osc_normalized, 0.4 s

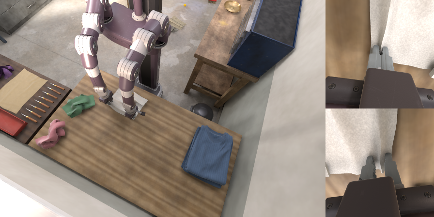R 436 -20 816, 0 0 -100, 100 -4 0, 21. L 455 196 816, 2 0 -100, -100 5 -2, 4. Base. Camera 705 482 1884, -36 -10 -93, -43 90 7

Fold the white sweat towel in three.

[-0.024, -0.002, -0.001, -0.004, 0.007, -0.001, 0.73, 0.000, 0.000, 0.000, 0.000, 0.000, 0.000, 0.95, 0.000, 0.000, 0.000]
